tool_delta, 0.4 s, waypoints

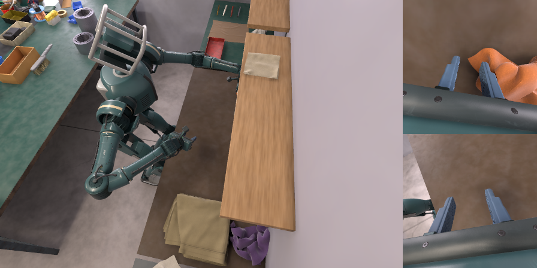R -61 968 585, 38 64 67, 87 0 -50, 50. L 258 1119 1006, 2 100 2, 33 -2 94, 34. Base. Camera 1929, 0 85 53, 100 0 0

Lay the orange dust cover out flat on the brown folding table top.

L502504517499500500500 B500500500
